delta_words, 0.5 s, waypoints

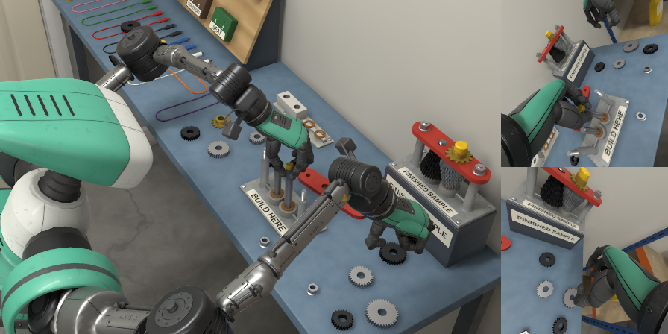R 258 867 750, -1 100 0, 98 1 18, 24, tips 17 20 107, 16 74 107, 6 44 74, -10 40 66, -21 39 60. L 81 874 947, 7 100 1, -98 6 16, 6, tips 15 -35 124, 22 -54 125, 4 -58 125, -12 -51 122, -28 -53 109. Base. Camera 1001, 0 67 74, 100 -1 0

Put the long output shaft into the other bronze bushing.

R right 0 open 1t500500500i500500500m500500500r500500500l500500500 L down 13 near 1 close 6t502487496i498508497m501504498r500500500l500500500 B500500500
